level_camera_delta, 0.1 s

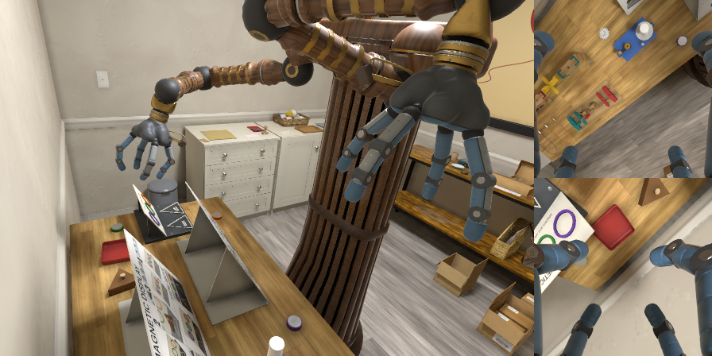R -391 449 924, -29 92 -27, -80 -39 -46, 103, tips 0 -67 179, 56 0 179, 0 56 179, -56 0 179. L 221 190 399, -18 98 -11, -56 -1 83, 195, tips 0 110 179, 110 0 179, 0 -110 179, -110 0 179. Base. Camera 772, 4 43 90, 100 -10 0

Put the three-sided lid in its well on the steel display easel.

R495533470506488500477t500512500i487500500m500487500r513500500 L500500500 B500500500
